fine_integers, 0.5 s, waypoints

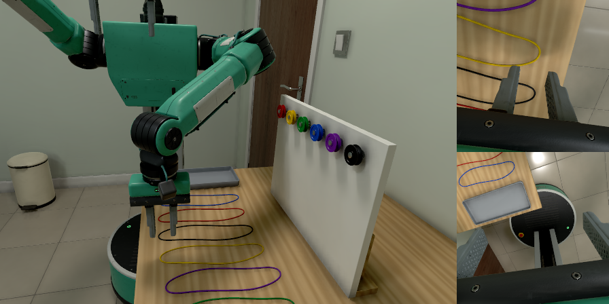R 502 -4 1249, 0 0 -100, 0 -100 0, 110. L 746 94 869, 0 0 -100, 8 -100 0, 30. Camera 1243 168 1241, -92 10 -37, 9 99 4
50191,-404,124945,31410,-14,-42,11000,74574,9443,86895,-31373,-1318,72,3000

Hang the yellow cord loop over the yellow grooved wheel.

50126,-422,124959,31415,-14,-29,11000,75067,8853,80720,-31385,-1401,-35,3000
